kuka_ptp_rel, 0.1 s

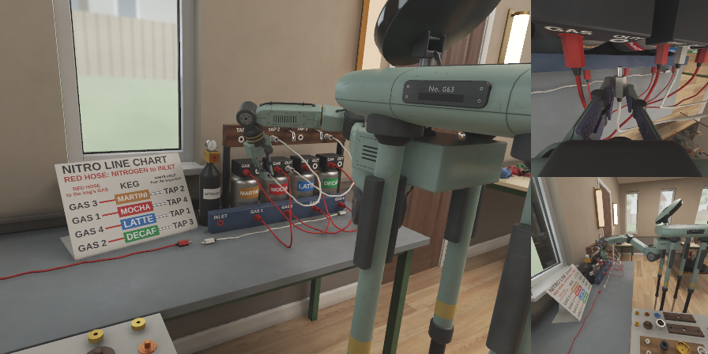R joints 40 115 -90 93 94 -104 49, 771 -20 960, 13 -43 -89, 0 -90 44, 19. Torso joints 600. Base. Camera -301 625 1271, 83 -50 -25, -50 -86 5

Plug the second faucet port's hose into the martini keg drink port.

PTP_REL {A1 -0.69, A2 -0.18, A3 -0.41, A4 -1.03, A5 -0.47, A6 -0.05, A7 -0.43}
GRIP(0.0)
